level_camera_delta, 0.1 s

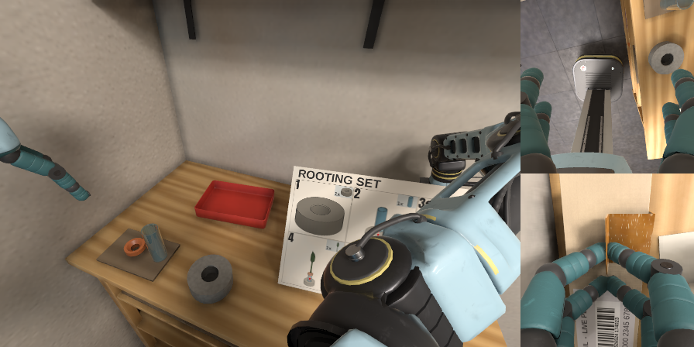R 504 488 491, 24 97 -2, -38 7 -92, 0, tips 19 -5 130, 19 5 130, -19 4 130, -19 -4 130. L -301 210 210, 0 100 0, 57 0 82, 112, tips 19 66 131, 19 -66 131, -19 -66 131, -19 66 131. Base. Head -55 35. Camera 581, 0 58 82, 100 0 0

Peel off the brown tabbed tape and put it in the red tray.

R498486497499500499500t500531477i500459461m500460462r500540462 L500500499500500500500 B500500500
